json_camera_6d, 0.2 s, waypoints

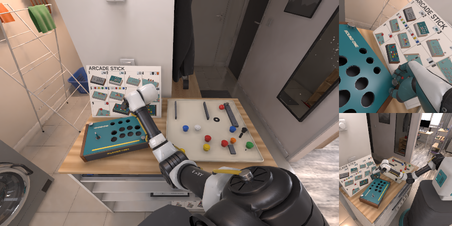R -166 12 764, 0 73 68, -60 -55 58, 27, tips 15 27 124, 23 69 125, 6 68 125, -10 40 64, -22 39 56. Base. Head -38 42. Camera 611, 2 -73 -69
{"arm": {"position": [-0.166, 0.012, 0.764], "rotation": [-0.801, 0.406, -0.441, -0.599, -0.548, 0.584], "gripper": 0.027, "thumb": [0.015, 0.027, 0.124], "index": [0.023, 0.069, 0.125], "middle": [0.006, 0.068, 0.125], "ring": [-0.010, 0.040, 0.064], "little": [-0.022, 0.039, 0.056]}, "base": [0.000, 0.000, 0.000], "head": [-0.662, 0.733]}

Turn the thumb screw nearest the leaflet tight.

{"arm": {"position": [-0.166, 0.011, 0.765], "rotation": [-0.410, 0.620, -0.669, -0.912, -0.288, 0.292], "gripper": 0.027, "thumb": [0.015, 0.026, 0.124], "index": [0.023, 0.068, 0.125], "middle": [0.006, 0.068, 0.125], "ring": [-0.010, 0.040, 0.065], "little": [-0.021, 0.039, 0.058]}, "base": [0.000, 0.000, 0.000], "head": [-0.661, 0.733]}
